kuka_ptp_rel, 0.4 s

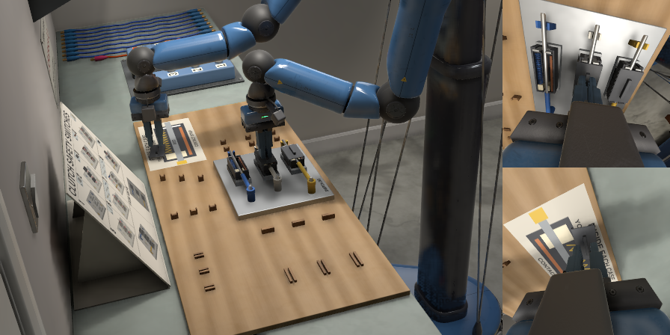R joints -2 37 52 0 -89 -76, 645 -197 53, 0 0 -100, 98 -21 0, 16. L joints -30 4 107 1 -110 -61, 403 28 79, 0 -2 -100, -100 1 0, 5. Torso joints 781. Base. Camera 754 1454 890, -19 -84 -50, -96 26 -8

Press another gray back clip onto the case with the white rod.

R: PTP_REL {A1 -0.05, A2 -0.02, A3 -0.71, A4 0.00, A5 0.75, A6 0.05}
L: PTP_REL {A1 -0.06, A2 0.06, A3 0.02, A4 -0.02, A5 -0.06, A6 0.05}
L: GRIP(0.4)
